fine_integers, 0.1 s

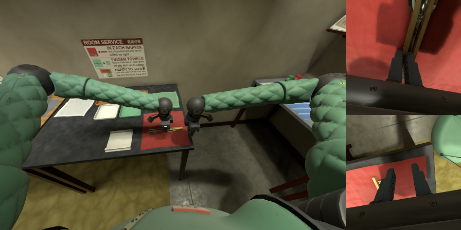R 527 -159 871, 0 0 -100, -100 1 0, 30. L 590 -14 831, 1 0 -100, 100 0 1, 6. Base. Head -7 46. Camera 139 -1 1436, 69 -9 -72, -12 -99 1
52672,-15913,87093,-22135,22266,22,2953,58960,-1406,83100,22156,22214,71,631,0,0,0,-1217,7997

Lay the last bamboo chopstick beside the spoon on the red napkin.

52672,-15907,87091,-22134,22263,26,2953,58954,-1397,82719,22205,22263,-36,605,-3,-6,-1,-1229,7996
